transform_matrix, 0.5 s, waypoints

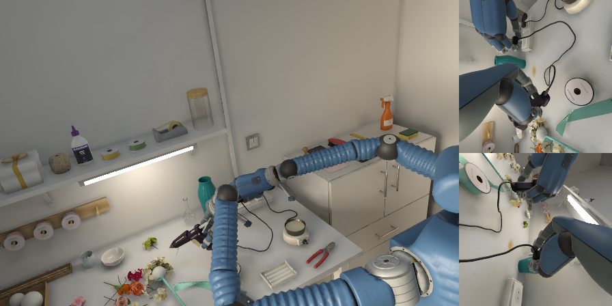R 823 372 180, 68 10 -73, 11 97 24, 28, tips 28 48 198, 37 101 200, 7 103 200, -22 97 194. L 661 615 170, 16 58 -80, -80 55 24, 25, tips 26 -49 197, 36 -103 199, 7 -97 200, -22 -95 194. Camera -441 898 1082, 84 -34 -43, -44 -89 -15
right matrix: -0.725 0.109 0.680 0.823 0.241 0.965 0.101 0.372 -0.645 0.237 -0.726 0.180; gripper: 0.028; thumb: 0.028 0.048 0.198; index: 0.037 0.101 0.200; middle: 0.007 0.103 0.200; ring: -0.022 0.097 0.194
left matrix: -0.579 -0.798 0.165 0.661 -0.597 0.553 0.581 0.615 -0.555 0.238 -0.797 0.170; gripper: 0.025; thumb: 0.026 -0.049 0.197; index: 0.036 -0.103 0.199; middle: 0.007 -0.097 0.200; ring: -0.022 -0.095 0.194

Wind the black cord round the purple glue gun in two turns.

right matrix: -0.775 0.239 0.586 0.795 0.346 0.935 0.076 0.304 -0.530 0.261 -0.807 0.332; gripper: 0.014; thumb: 0.031 0.084 0.185; index: 0.037 0.079 0.193; middle: 0.008 0.092 0.195
left matrix: -0.735 -0.598 0.320 0.654 -0.402 0.764 0.504 0.590 -0.546 0.242 -0.802 0.291; gripper: 0.011; thumb: 0.030 -0.081 0.186; index: 0.036 -0.083 0.192; middle: 0.008 -0.086 0.195; ring: -0.022 -0.096 0.194
